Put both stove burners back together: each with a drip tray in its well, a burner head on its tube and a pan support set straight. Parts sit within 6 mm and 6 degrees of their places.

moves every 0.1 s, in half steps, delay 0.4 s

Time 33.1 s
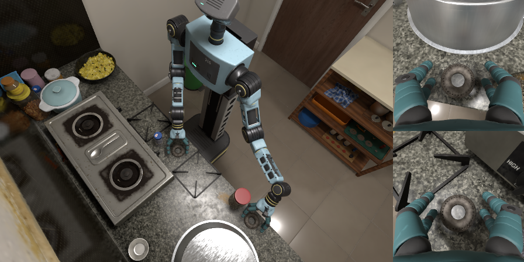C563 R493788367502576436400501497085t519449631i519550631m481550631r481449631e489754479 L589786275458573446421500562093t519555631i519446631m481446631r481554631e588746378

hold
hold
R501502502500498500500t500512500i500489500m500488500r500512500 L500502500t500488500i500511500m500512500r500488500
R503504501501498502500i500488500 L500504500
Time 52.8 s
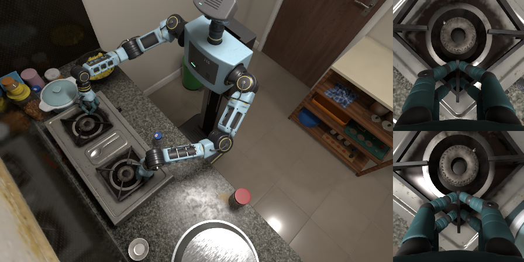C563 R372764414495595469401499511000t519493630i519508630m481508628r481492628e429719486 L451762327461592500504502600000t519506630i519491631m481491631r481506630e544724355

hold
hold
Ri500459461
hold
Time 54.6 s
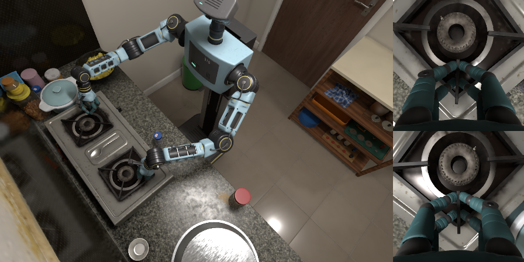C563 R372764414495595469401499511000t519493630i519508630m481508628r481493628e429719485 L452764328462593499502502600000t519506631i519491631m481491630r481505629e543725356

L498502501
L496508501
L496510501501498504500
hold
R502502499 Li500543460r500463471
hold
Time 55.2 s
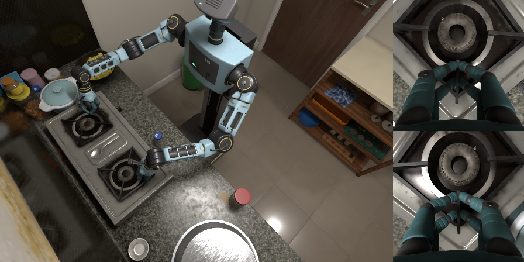C563 R373764414495595470401499511000t519493630i519508630m481508628r481493628e429719485 L451764328462592499502502600000t518506631i519491631m481491630r481506629e543725356

hold
R500498500497498499500 L496500501501498502500
R497494499499498498500 L494496500499498498500
R495496497500496500500 L490498501499498498500
R495500497500496500500i499459459m499467476r499533476 L492504501497498499500
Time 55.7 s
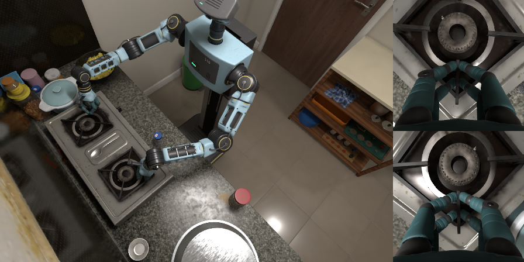C563 R373764414495595469401499511000t519493630i519507630m481508628r481493628e429719485 L451764328463593499501502600000t518506631i519491631m481491630r481506629e543725356

R498502501 L496506501
R501506502 L501508502499500503500
hold
hold
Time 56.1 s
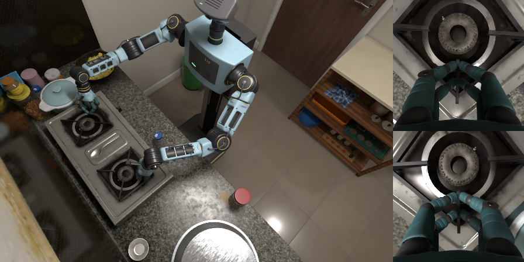C563 R372764414497596471400499509000t519493630i519508630m481508628r481492628e429717483 L450764328466594498500502600000t518506631i519491631m481491630r481506630e540723357

hold
R503504501498500501500t500515492i500474483m500482490r500518490 L500506500t500484492i500526484m500525486r500479489
R503502501t500499500i500499500m500501500r500501500 L500504500t500501500i500501500m500499500r500499500
Rt500498500i500502500m500502500r500498500 Lt500502500i500498500m500498500r500502500
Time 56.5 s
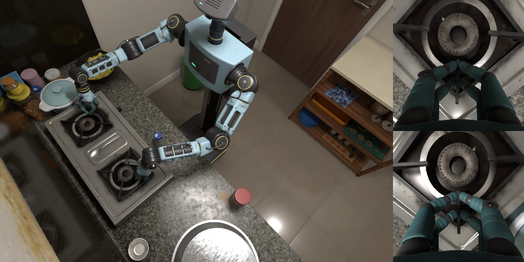C563 R371764414497596471400499509000t519493630i519507630m481508628r481492628e429717482 L449765328467594497500503600000t519506631i519491631m481491630r481506630e539723357

R503498501t500496500i500504500m500504500r500496500 L503500501t500504500i500496500m500496500r500504500
R503492501t500489500i500512500m500511501r500488501 L503494501t500511499i500490499m500490500r500510500
R503484501t500482500i500519500m500519502r500480502 L503486501t500520499i500482499m500481500r500520500
R503466503t500487500i500514500m500514502r500485502 L504466501t500515500i500486500m500486500r500516501
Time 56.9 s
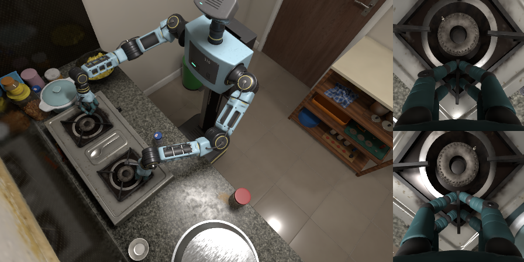C563 R371765414497596472400499509002t519491631i519509631m481509629r481491628e429717482 L449765328467594497500503600002t519508631i519490631m481490631r481507630e539723357

R506446504t500493500m500508501r500493501 L508446504i500492500m500493500r500510500
R518424515i500502500m500502501r500499501 L519424515m500499500r500503500e509482482
R534410527r500500501 L534412527e522486478
R553414546 L552416544
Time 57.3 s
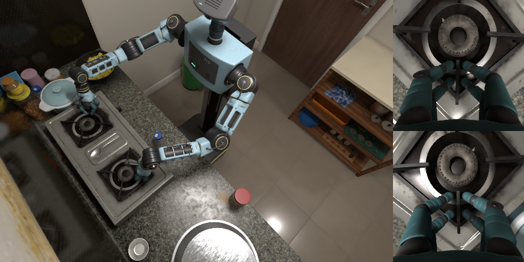C563 R371764414497596471400499509021t519481631i519518631m481518629r481482629e429717483 L449764328466594497500503600020t519518631i519482631m481481631r481516630e539723357

R565428559e499504574 L566428556
R568450560 L568452560
R562472556 L562474556
R546498540 L547498542
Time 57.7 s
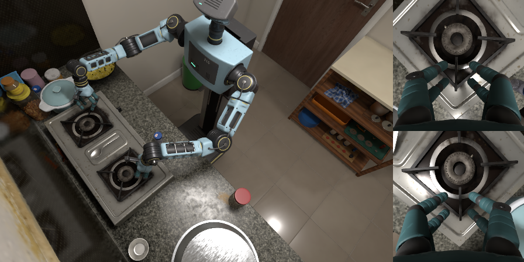C563 R374750417496595470400499509036t519474631i519526631m481526631r481474631e427716490 L453751331465594497500503600036t519526631i519474631m481474631r481526631e544721353

R529512526 L529512526
R517514513 L515514514
hold
hold
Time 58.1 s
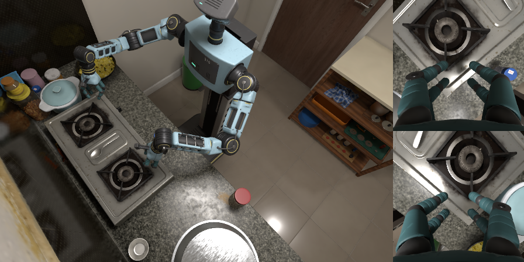C563 R384742426495595470400498509036t519474631i519526631m481526631r481474631e428717501 L463743340464593497500504600036t519526631i519474631m481474631r481526631e551724352

L504500501
hold
hold
hold
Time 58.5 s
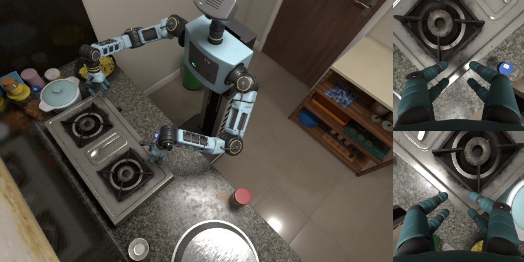C563 R388744429496595470400499509036t519474631i519526631m481526631r481474631e429718505 L466744343465594497500503600036t519526631i519474631m481474631r481526631e554726353

L502500499
L504500499
L504500499
hold
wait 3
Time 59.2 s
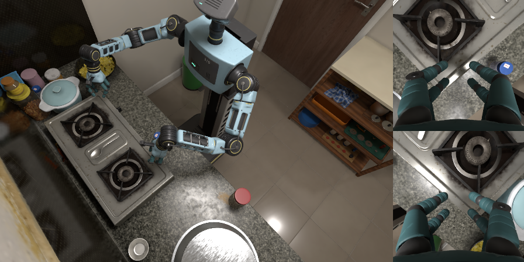C563 R388744429497596471400499509036t519474631i519526631m481526631r481474631e429718505 L466745343465594497500503600036t519526631i519474631m481474631r481526631e555726352

hold
hold
hold
hold
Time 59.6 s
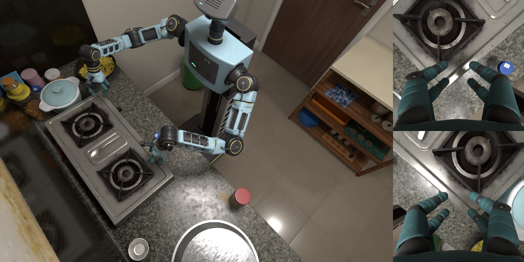C563 R388744429497596471400499509036t519474631i519526631m481526631r481474631e429718505 L466745343465594497500503600036t519526631i519474631m481474631r481526631e555726352

hold
hold
hold
hold
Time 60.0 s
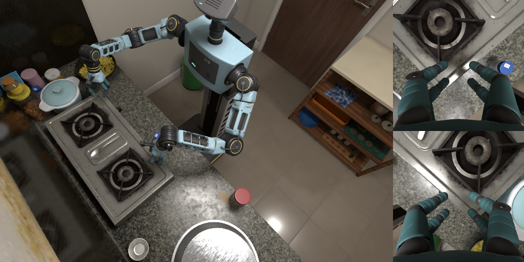C563 R388744429497596471400499509036t519474631i519526631m481526631r481474631e429718505 L466745343465594497500503600036t519526631i519474631m481474631r481526631e555726352

done
